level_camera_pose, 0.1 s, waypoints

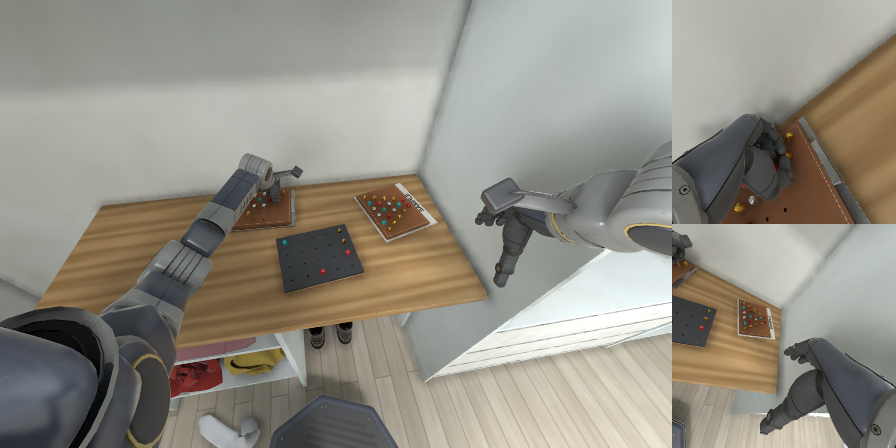R 247 324 237, 0 100 0, 18 0 98, 96, tips 15 -12 123, 21 106 124, 4 106 125, -13 107 122, -28 104 102. L -202 596 642, 0 100 0, 11 0 -99, 0, tips 18 -36 106, 20 -54 105, 6 -43 72, -10 -40 64, -22 -40 58. Base. Camera 620, 0 75 66, 100 0 0
R562581309500600500518500598096t500500500i500500500m500500500r500500500l500500500 L450649411500600500511500401000t500500500i500500500m500500500r500500500l500500500 B500500500

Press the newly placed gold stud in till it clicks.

L450645410500600500512500401012t500508502i497486503r500500501l500501501
